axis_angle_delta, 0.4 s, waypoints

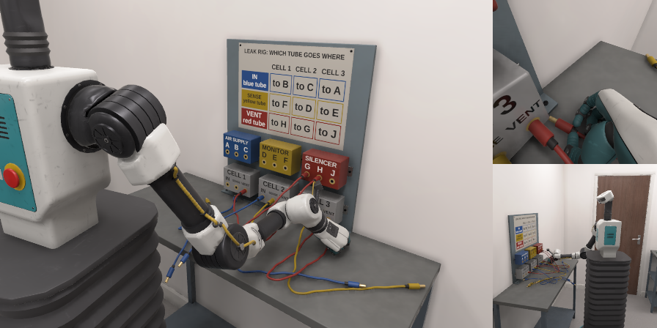R 556 -458 0, 54 18 -82, 9 -98 -15, 2, tips 18 33 106, 19 57 108, 7 44 66, -9 40 58, -21 40 53. Base. Camera -452 -601 636, 86 37 -36, 40 -91 1

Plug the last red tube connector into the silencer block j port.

position: 0.0 0.0 0.6; rotation: 0.53 0.78 -0.34 0.3; gripper: 0.0; thumb: 0.0 0.9 -0.4; index: 0.1 -1.1 -0.6; middle: 0.0 0.1 -0.2; ring: -0.1 0.2 -0.2; little: 0.0 0.1 -0.1
